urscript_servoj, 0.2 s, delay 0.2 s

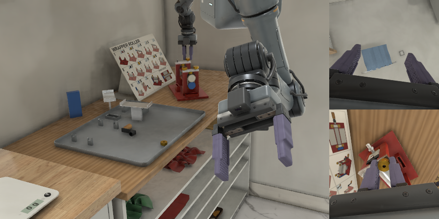R joints 77 106 -130 59 -43 28 -17, 29 -819 1016, 0 1 -100, -95 32 0, 24. L joints -20 0 66 134 0 -70 -10, 161 702 1208, 19 82 -54, -77 47 44, 94. Torso joints 625. Base. Camera 331 1212 1499, -8 -93 -35, -99 10 -4
servoj([1.3411, 1.8499, -2.2718, 1.0357, -0.7492, 0.4819, -0.3019]) # right
rq_move(190) # right
servoj([-0.3451, -0.0031, 1.1564, 2.3399, -0.0043, -1.2239, -0.1705]) # left
rq_move(0) # left
set_torso([0.625])
set_base([0.000, 0.000, 0.0000])

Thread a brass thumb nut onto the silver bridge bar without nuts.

servoj([1.6113, 1.8913, -2.3466, 0.9728, -0.9207, 0.3816, 0.4284]) # right
rq_move(255) # right
servoj([-0.3489, -0.0015, 1.1525, 2.3387, 0.0002, -1.2225, -0.1695]) # left
